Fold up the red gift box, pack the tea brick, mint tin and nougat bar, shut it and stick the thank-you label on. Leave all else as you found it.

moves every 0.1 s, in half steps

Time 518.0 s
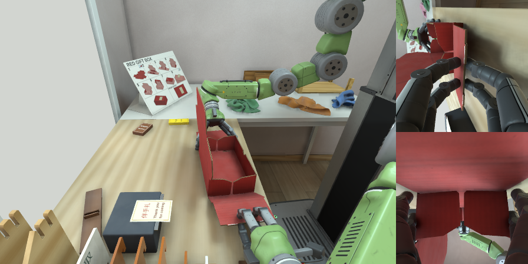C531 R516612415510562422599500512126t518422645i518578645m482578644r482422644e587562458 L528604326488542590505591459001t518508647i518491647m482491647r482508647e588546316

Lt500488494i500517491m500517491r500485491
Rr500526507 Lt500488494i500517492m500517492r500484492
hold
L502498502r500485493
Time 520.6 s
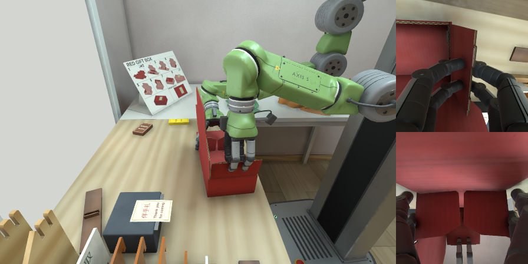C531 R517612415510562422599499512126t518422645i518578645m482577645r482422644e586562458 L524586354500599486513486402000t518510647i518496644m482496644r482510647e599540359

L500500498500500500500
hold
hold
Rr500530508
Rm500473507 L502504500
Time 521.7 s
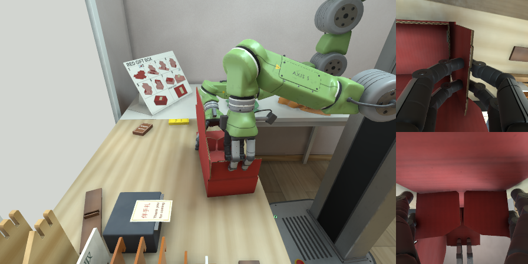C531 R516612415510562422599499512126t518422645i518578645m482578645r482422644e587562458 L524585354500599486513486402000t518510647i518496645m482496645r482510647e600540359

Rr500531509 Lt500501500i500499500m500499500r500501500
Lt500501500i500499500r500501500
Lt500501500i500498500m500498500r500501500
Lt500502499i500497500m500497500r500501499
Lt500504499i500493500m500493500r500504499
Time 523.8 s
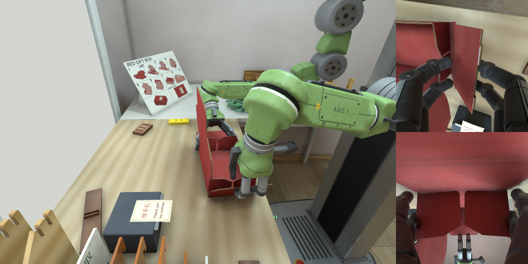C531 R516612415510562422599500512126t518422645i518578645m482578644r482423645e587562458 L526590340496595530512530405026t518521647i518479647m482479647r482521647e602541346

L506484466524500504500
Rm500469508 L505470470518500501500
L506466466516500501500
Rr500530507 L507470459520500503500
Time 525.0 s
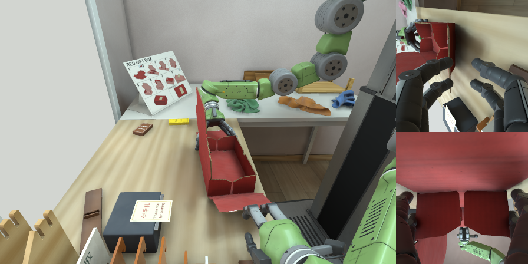C531 R516612415510562422599500512126t518422645i518578645m482578644r482422644e587562458 L529597316489559580507581442026t518521647i518479647m482479647r482521647e591539317

hold
hold
L500492510500500500500t500499500i500501500m500501500r500498500
L499488518504500501500t500496499i500507498m500506498r500493498
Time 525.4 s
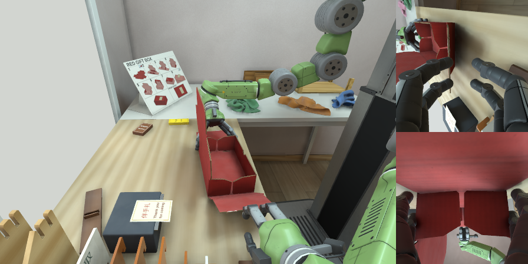C531 R516612415510562422599500512126t518422645i518578645m482578644r482422644e587562457 L529596317489559580507581442026t518521647i518479647m482479647r482521647e591540318

L499490530506500501500t500498500i500503500m500502500r500497500
L498498538506500501500t500497499i500504499m500504499r500496499
Rr500531509 L496508544506500501500t500494498i500509497m500509497r500491497
L496518544506500501500t500499500i500501500m500501500r500499500
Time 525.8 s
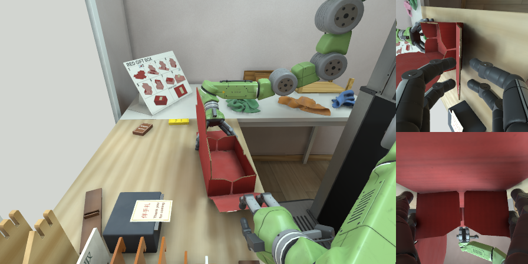C531 R516612415510562422599500512126t518422645i518578645m482578644r482422644e587562457 L528595323489556582507583444018t518518646i518484646m482483646r482516646e592541321

Rm500468509 L498518534i500497501m500497501r500503501
L498512522502500500500i500494502m500495502
L500504512t500502501
Rr500531508 Le505546505
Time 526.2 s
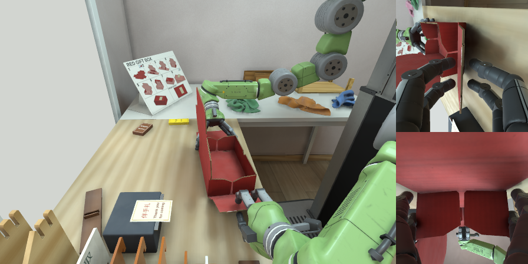C531 R516612415510562422599500512126t518422645i518578645m482578645r482422645e587562458 L527599330489554584507584447019t518517646i518483646m482482646r482517646e593544324

Le504544503
Rm500467508 Le504544503
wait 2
Lt500497500i500502500m500502500r500498500
Lt500495500i500505500m500504500r500496500
Rr500532508 Lt500495500r500496500
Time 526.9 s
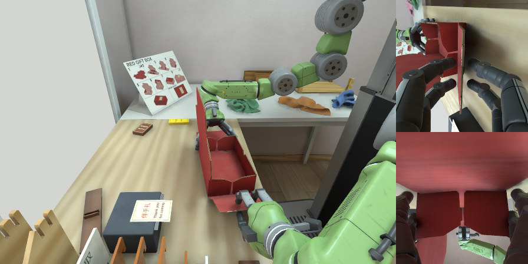C531 R516612415510562422599500512126t518422645i518578645m482578645r482422645e587562458 L527599330489554584507584447014t518515647i518485647m482485646r482515646e593544324

Lt500495500i500505500m500504500r500496500
Lt500495500i500505500m500504500r500496500
Rm500467507 Lt500495500i500505500m500504500r500496500
Rr500532507 Lt500495500i500505500m500504500r500496500
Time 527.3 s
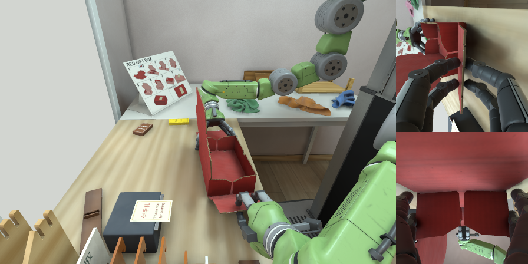C531 R516612415510562422599500512126t518422645i518578645m482578645r482422645e587562458 L527599330489554584507584447004t518509647i518490647m482488646r482511646e593544324

Lt500495500i500505500m500504500r500496500
Lt500499500i500501500m500504500r500495500
Lt500500499i500500499m500505500r500495500
L502500502t500495498i500506498m500504499r500497499
Rr500532508 Lt500490496i500513495m500509495r500491495
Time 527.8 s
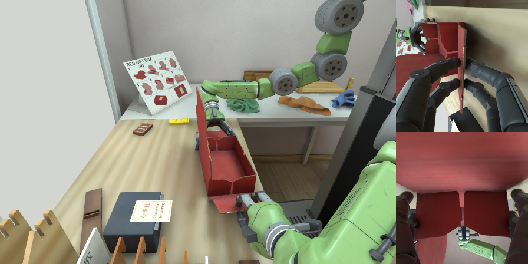C531 R516612415510562422599500512126t518422645i518578645m482577644r482422644e587562457 L527599330488554584507584447001t518508647i518491647m482491647r482507647e593544324

Lt500487494i500518492m500515492r500486492
Lt500487494i500518491m500516492r500485492
hold
Rm500467508
L502496502498500500500
L500488510490500498500
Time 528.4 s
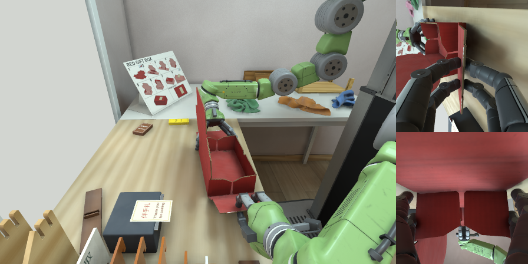C531 R516612415510562422599500512126t518422645i518578645m482577644r482422644e587562457 L527599330489554583507584446000t518506647i518493647m482492646r482506646e593544324

L499478520480500499500
L498466534466500496500
Rr500532509 L496458546454500494500
L494458556446502493500
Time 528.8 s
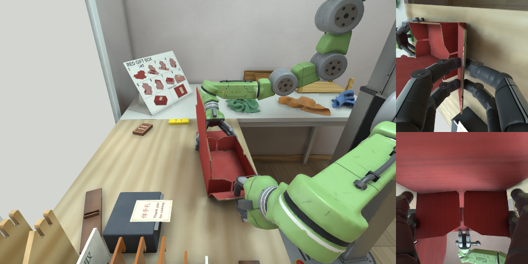C531 R516612415510562422599500512126t518422645i518578645m482577644r482422644e587562458 L527593336490573568509569428000t518506647i518493647m482492646r482506646e598542334

Rm500468509 L494462560444500492500
Rr500533509 L493470564442500492500
L495476566444500492500
L494484568444500492500
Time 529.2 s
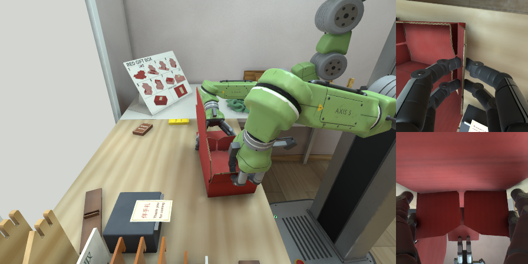C531 R516612415510562422599500512126t518422645i518578645m482578645r482422645e587562458 L525586348495595532512533406000t518506647i518493646m482492646r482506646e602540348

L493492564442500492500
Rm500467508 L494500560442500492500
L494508556444500492500
L495516550446500493500
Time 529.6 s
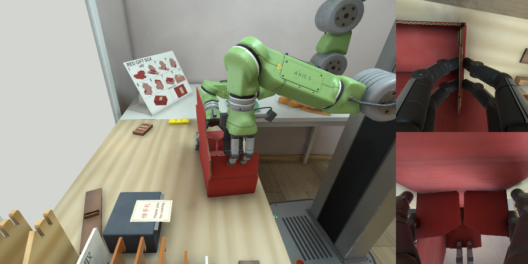C531 R517612415510562422599499512126t518422645i518578645m482578645r482422645e586562458 L524585359500599490513490401000t518506647i518493646m482492646r482506645e599539359

Rr500534508 L496520544448500493500
L499518532461500493500i500517492m500516492r500488494
L499514520474500496500
L501508508486500498500
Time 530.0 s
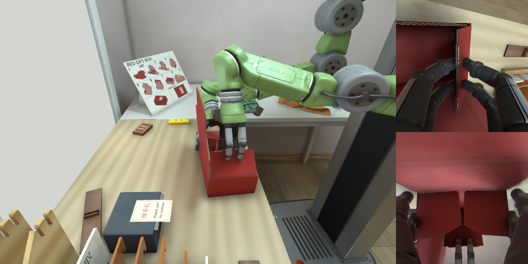C531 R516612415510562422599500512126t518422645i518578645m482578645r482422645e587562457 L523588366505592461511460409000t518506646i518492647m482492646r482506645e594539368

L502504502
Le498524500
Le498524498
Rm500467507
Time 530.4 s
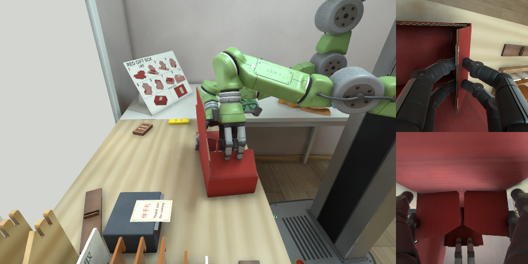C531 R516612415510562422599500512126t518422645i518578645m482578645r482422645e587562458 L523588366505591458511458410000t518506646i518492647m482492646r482506645e593541369

L502502500502500500500
hold
Lt500491496i500514493m500513493r500491496
Lt500497499i500505498m500505498r500497499
Lt500501500i500499500m500499500r500501500
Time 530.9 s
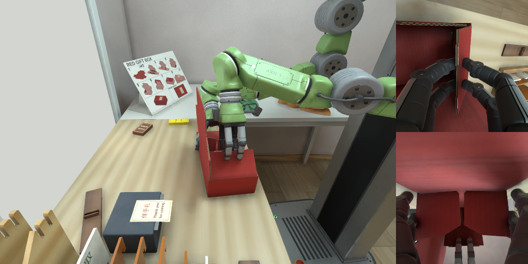C531 R516612415509562422599500512126t518422645i518578645m482577644r482422645e587562458 L523588366505591458511458410000t518506647i518492647m482491647r482506645e593541369

Lt500501500i500499500m500499500r500501500
Rm500467508 Lt500502500i500498500m500499500r500502500
Lt500502500i500498500m500498500r500502500
Rr500534508 Lt500506499i500495499m500495499r500506500
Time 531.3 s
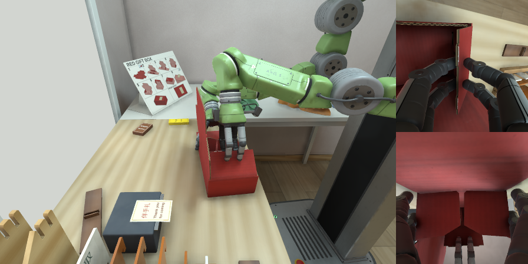C531 R516612415510562422599500512126t518422645i518578645m482577644r482422645e587562457 L523588366505591459511459410005t518509647i518489647m482489647r482509645e593541369

Lt500513499i500490499m500490499r500514500
Lt500515500m500491500r500517501
Lt500509500i500493500r500515501
Lt500501500i500497500r500510500
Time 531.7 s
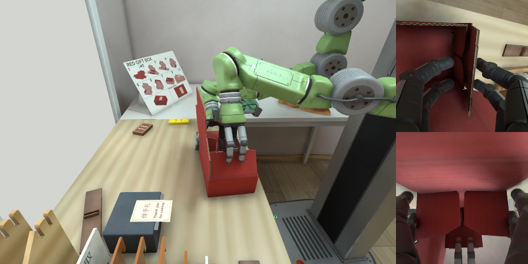C531 R516612415510562422599500512126t518422645i518578645m482577644r482422645e587562457 L523588366505591459511459410028t518524646i518480647m482480646r482526646e593542369

Lr500500501
Li500505499m500504499r500495500
Lt500494499i500511497m500511497r500488498
Lt500490497i500516494m500516494r500483495
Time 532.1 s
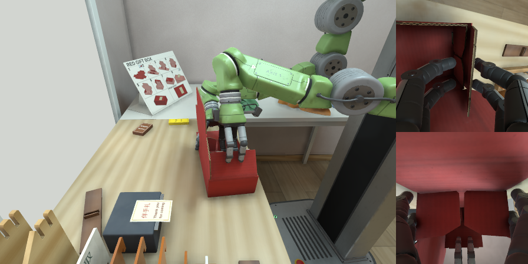C531 R516612415510562422599500512126t518422645i518578645m482577644r482422645e587562458 L523588366505591459511459410022t518522646i518484646m482483646r482522646e593542369

Lt500499500i500495501m500496501r500499500
Lt500503501i500490503r500503502
Rm500467509 L502498498504500501500r500506503
L502496498512500502500r500504502
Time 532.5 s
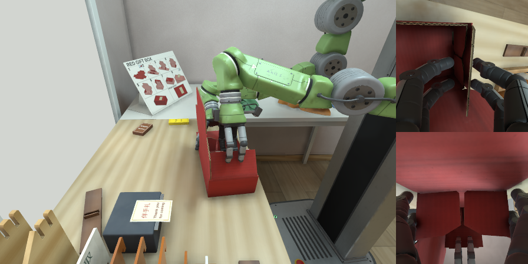C531 R516612415510562422599500512126t518422645i518578645m482578644r482423645e587562458 L523588366505592461511461409025t518521646i518480647m482480646r482521647e593542369

Rr500534507 L501494496526500504500r500501500
L503492492538500504500m500499500
L504490490548500506500r500499499
L503490492552500507500
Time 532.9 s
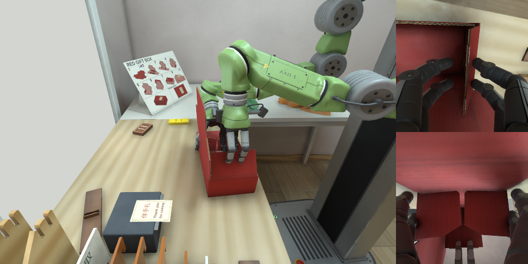C531 R516612415510562422599499512126t518422645i518578645m482578644r482423644e587562458 L523587366501599490512490401027t518522647i518479647m482479646r482522647e597541363

L501490492554500507500
Rm500465509r500533508 L501490492554500505500
L504490490554500505500t501499500
L504494489556500508500t501498500
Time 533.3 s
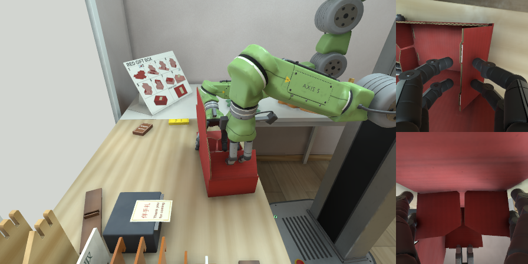C531 R516612415510562422599499512126t518422645i518578645m482579644r482423645e587562458 L523585365497597525512525404027t518522647i518479647m482479646r482522647e600541354

Rr500532508 L502496488556500508500
L504498487554500507500t500498500
Rm500464508 L504496487554500507500
L504498489554500505500
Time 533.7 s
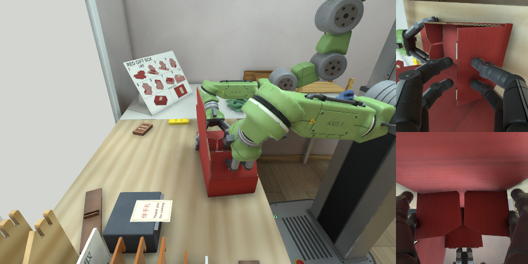C531 R517612415510562422599499512126t518422645i518578645m482578644r482423644e587562458 L523584363492579561510562422026t519520647i518479647m482479646r482522646e602543347

L502504488552500507500
L503512484550500506500r500499500
Rr500533509 L505524481540500505500
L506538479532500503500t499501500
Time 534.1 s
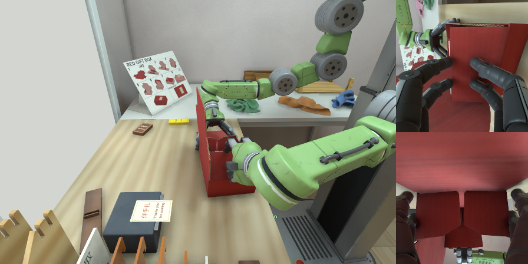C531 R517612415510562422599499512126t518422645i518578645m482577645r482422644e587562458 L524586360489550586506587450024t519519646i518479647m482479646r482521646e600546341

Rr500533509 L504546478522500504500t499502500
L504550478510500502500t499503500
L504544487496500499500t500505501
L504536499480500497500r500503501
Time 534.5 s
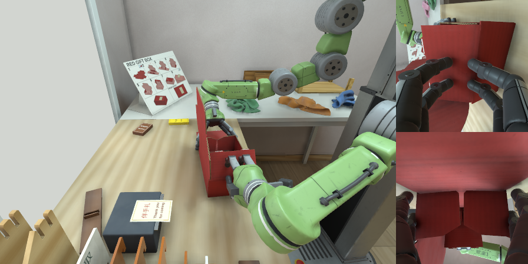C531 R517612415510562422599500512126t518422645i518578645m482577645r482422644e587562458 L524595355488546588505589455023t518517645i518478647m482479646r482516645e597550336

L503524509464498496500t500509503r500506502
Rr500534509 L499512516452498496500t500504501r500507503
L499508518446496497500t500499500r500511504
L497508518443494498500i500504499r500514505
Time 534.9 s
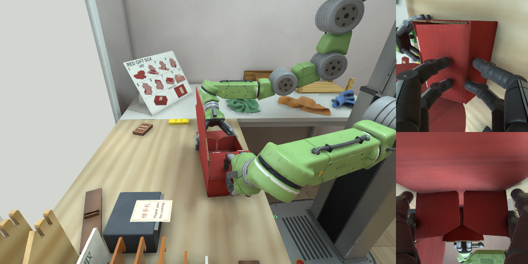C531 R517612415510562422599499512126t518422645i518578645m482577645r482421644e586562458 L524597357488573568509569428031t518522647i518475647m482479646r482514644e602550343

Rr500535509 L495510515445492503500i500505499r500517506
Rm500466508 L492506513446490509500i500506499r500505501
L492504509447488515500i500506499r500497499
Rm500466508r500536509 L494504509451488524500
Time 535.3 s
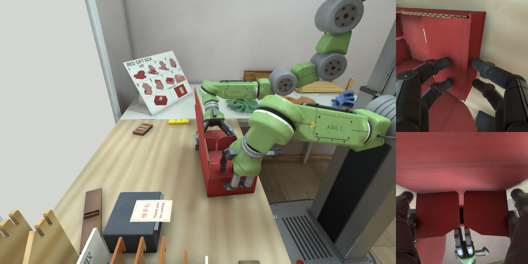C531 R516612415510562422599499512126t518422645i518578645m482577645r482421644e586562458 L522599358480590539511542410029t518521647i518477646m482479646r482525648e609553351

L495508507456488531500i500506499
Rm500466508 L493510505459488538500
Rr500537509 L493512503462488544500i500506500
L494514501466490547500r500499500
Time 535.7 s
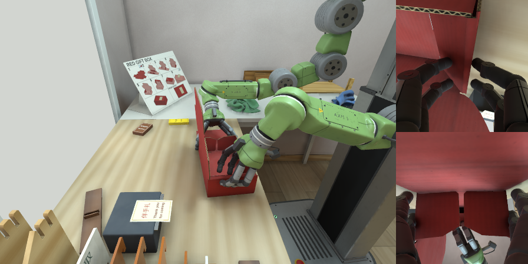C531 R516612415510562422599499512126t518422645i518578645m482577645r482421644e586562458 L519601359451587507512515402027t518521647i518478647m482479646r482522647e624561356

Rm500466508 L496520501470492548500
Rr500538509 L496526499471494548500
L498530500479498541500i500505499
L500528500484500532500
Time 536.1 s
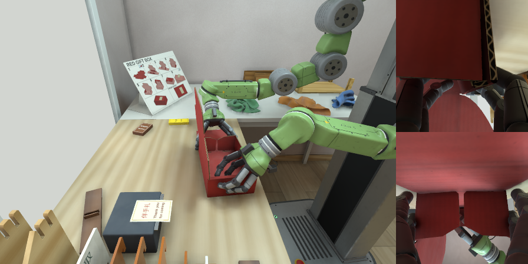C531 R516612415510562422599499512126t518422645i518578645m482577645r482421644e587562458 L518606359429570493513502401025t518521647i518480647m482479646r482521647e638568356

L502520500491500519500
Rr500539508 L502512500
L502504500i500503499
hold
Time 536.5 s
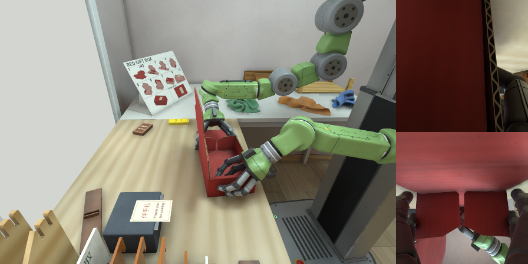C531 R516612415510562422599499512126t518422645i518578645m482578644r482422644e587562457 L517609359424564490513500401025t518521647i518480646m482479646r482521647e642570356

Rm500466508r500539508
Li500502500
Lt500497500i500501500m500502500r500496500
Rm500465508 L502500498t500495500i500501500m500505500r500494500
Rr500539508 Lt500495500i500501500r500494500
L503500496500500498500t500495500i500501500m500505500r500497500
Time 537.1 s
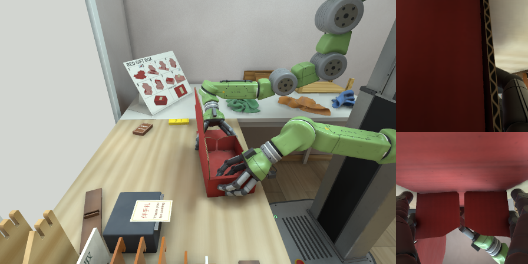C531 R516612415510562422599500512126t518422645i518578645m482578644r482422644e587562457 L518609359424564490513499401022t518517647i518479647m482483647r482518647e642570356

L503502496501500496500t501500500i500501500m500505500r500500499
L503502494501500496500m500505500
Rr500540508 L505502495501500496500t500499499m500501500r500498499
L505502495499500496500t500488496i500516494m500514494r500484494
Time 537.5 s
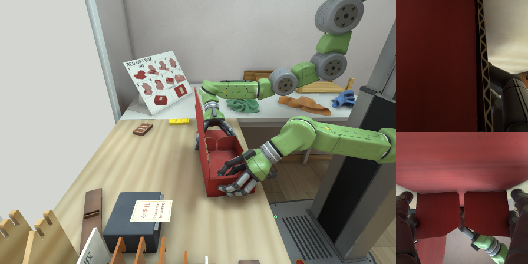C531 R516612415510562422599500512126t518422645i518578645m482578644r482422644e587562457 L518610358426566491512500401023t519517647i518478647m482485647r482517646e641569356

Rm500464508 L503502494t500478490i500530486m500528485r500471486
L503500494500500498500t500474486i500538479m500536477r500464479
Rr500539508 Lt500478487i500532482r500467480
Lt500480489i500525486m500533479r500470482
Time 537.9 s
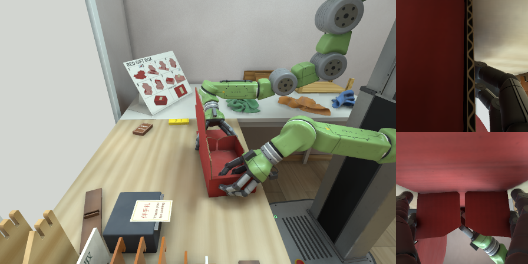C531 R516612415510562422599500512126t518422645i518578645m482579644r482423645e586562458 L519610357427568490512499401003t519508644i518489643m482490645r482508644e641569356

Rm500462508 Lr500471482
hold
Li500525487
Rm500462509r500539509
Rm500461509
Rr500538509
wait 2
Rm500460509
hold
L500498498
hold
Rm500459509r500539508 L502498498500498500500
hold
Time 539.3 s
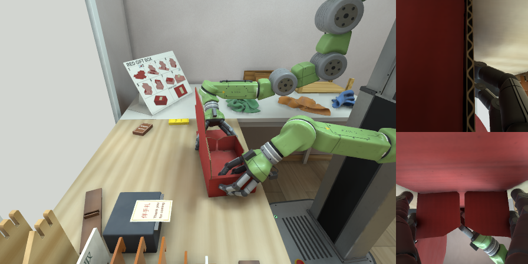C531 R516612415510562422599500512126t518422645i518578645m482578644r482422645e587562457 L518610357427568490512499401003t519508644i518489644m482489645r482508644e641569356

hold
Rt500498498i500502499m500462509r500536508 L502502498500500498500
Rt500493495i500508495m500469508r500529506 L502504498
Rt500487491i500513491m500478505r500520503 L502508500501500496500
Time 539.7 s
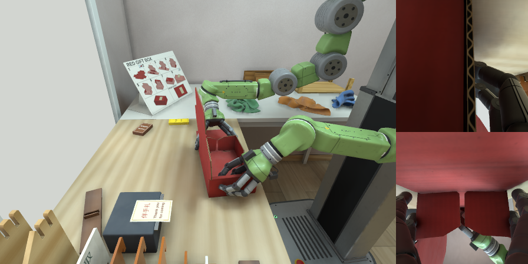C531 R516612415510562422599500512126t518420643i518580643m482579644r482422644e586562457 L518610357427568490513499401003t519508644i518489644m482489645r482508644e641569356

Rm500480504r500516502 L504510501
Rm500483503r500513501 L506512499501500496500i500524488
Rm500486503r500511502 L506514499501498494500
Rm500489502r500508502
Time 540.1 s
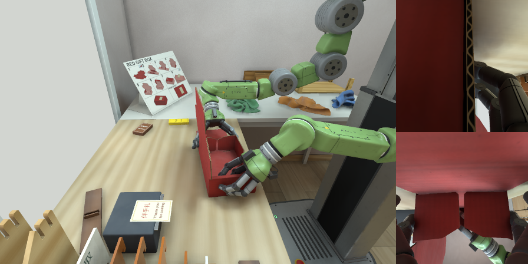C531 R517612414510562422599499513126t518409636i518590636m482578642r482422641e586562457 L518610357428569491512499401003t519508644i518489644m482489645r482508643e640569356

Rm500492502r500506502
Rm500495501r500504501
Rm500498501r500501501
Rm500501500r500499500
Rm500504499r500498500
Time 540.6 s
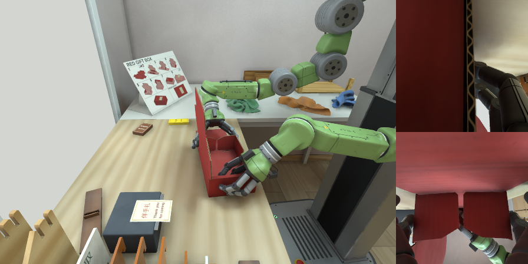C531 R517612414510562422599499512126t518409636i518591636m482578641r482419640e586562457 L518610357429569490513499401003t519508644i518489644m482489645r482508643e640569356

Rm500505498r500496499 L507516497
Rm500508496r500494497 L507520497
Rm500509495r500492496 L507524497
R500498500m500508496 L507530497501500496500
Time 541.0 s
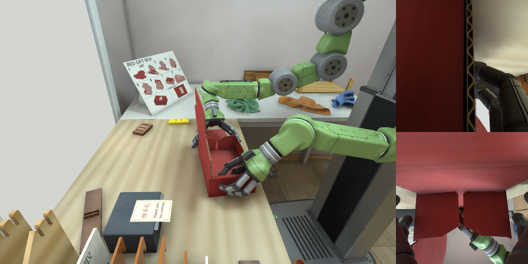C531 R517612415510562422599500512126t518409636i518591636m482586638r482413638e586562458 L518610357428569490513500401003t519508644i518489644m482489644r482508643e640569356

R499498506 L507536497i500528484m500532481
R497496518r500498499 L507540497
R495492532 L507542497
R493486543 L507544497
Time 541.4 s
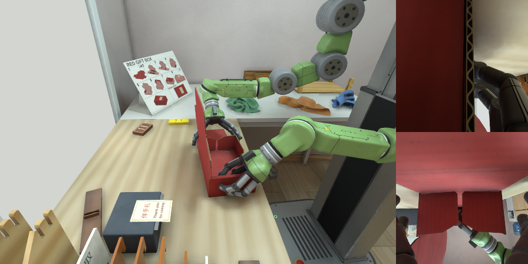C531 R517611418510562422599500512126t518409636i518591636m482591636r482410636e586561459 L518610357427568491513500401003t518508644i518489643m482490644r482508643e640569356

R493472552506498501500
R495458552512498502500
R498442548518500501500
R498432544520500501500
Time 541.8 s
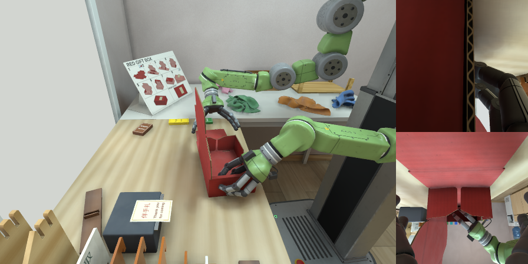C531 R516602431509568427599500512126t518409636i518591636m482591636r482409636e586557462 L518611357427568491513500401003t518508644i518489643m482490644r482508643e640569356

R498442534518500501500
R499462520512498500500
R496482510506498499500
hold
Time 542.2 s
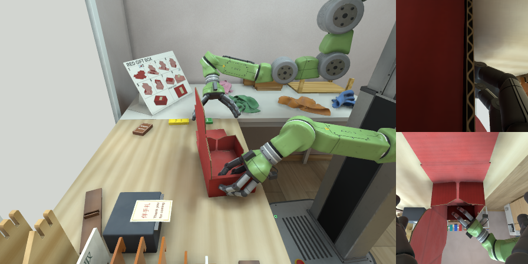C531 R517593437508574434599501512126t518409636i518591636m482591636r482409636e586551462 L518611357427568491513500401003t518508644i518489643m482490644r482508643e640569356

hold
hold
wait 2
R494502497
hold
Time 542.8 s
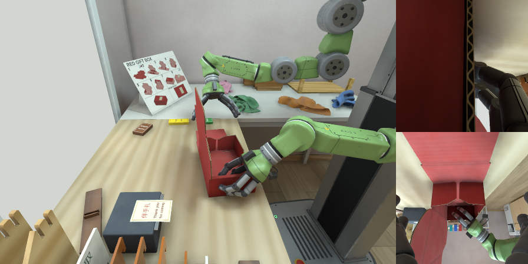C531 R516593437508574434599500513126t518409636i518591636m482591636r482409636e586551462 L518611357427568491513500401003t518508644i518489643m482490644r482508643e640569356

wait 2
L507546497
L507548497
L507550497
R496502497 L507554497
L507556497
L507558497
